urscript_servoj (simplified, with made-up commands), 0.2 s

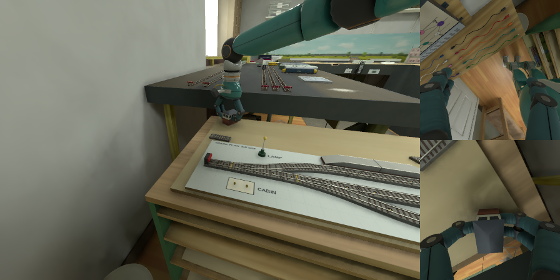R joints 68 68 -69 57 92 -73 7, 537 -501 28, 2 -2 -100, 100 -6 2, 29, tips 0 -25 128, 12 21 130, -12 21 130. L joints 99 115 -60 127 122 -102 124, 272 377 342, 0 0 -100, -9 -100 0, 126, tips 0 75 145, 12 -74 147, -12 -74 147. Torso joints 474. Base. Head -43 30. Camera 174 -62 255, 64 -59 -49, -68 -73 0
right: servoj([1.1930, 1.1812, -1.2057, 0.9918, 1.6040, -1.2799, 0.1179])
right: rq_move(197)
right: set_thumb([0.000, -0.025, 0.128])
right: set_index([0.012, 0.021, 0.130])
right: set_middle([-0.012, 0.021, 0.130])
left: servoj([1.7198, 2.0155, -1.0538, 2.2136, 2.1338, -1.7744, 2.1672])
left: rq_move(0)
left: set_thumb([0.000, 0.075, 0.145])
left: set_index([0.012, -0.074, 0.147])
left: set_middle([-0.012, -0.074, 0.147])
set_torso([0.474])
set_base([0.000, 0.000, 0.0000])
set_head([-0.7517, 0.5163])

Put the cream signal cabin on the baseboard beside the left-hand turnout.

right: servoj([1.2170, 1.2106, -1.2109, 1.0276, 1.6132, -1.3037, 0.1376])
right: rq_move(227)
right: set_thumb([0.000, -0.015, 0.125])
right: set_index([0.012, 0.013, 0.127])
right: set_middle([-0.012, 0.013, 0.127])
left: servoj([1.7198, 2.0165, -1.0543, 2.2139, 2.1338, -1.7739, 2.1665])
set_base([0.000, 0.000, -0.0003])
set_head([-0.7488, 0.5149])
